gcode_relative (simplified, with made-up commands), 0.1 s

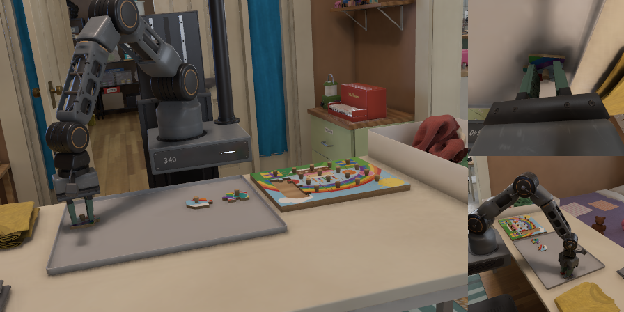R 445 -276 26, 0 0 -100, 25 -97 0, 27. Base. Camera 1554 -85 424, -95 16 -26, 19 98 -9

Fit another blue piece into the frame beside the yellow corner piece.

G91 G1 X0.0 Y0.3 Z-0.3 A0.0 B0.1 C0.0 S0.0
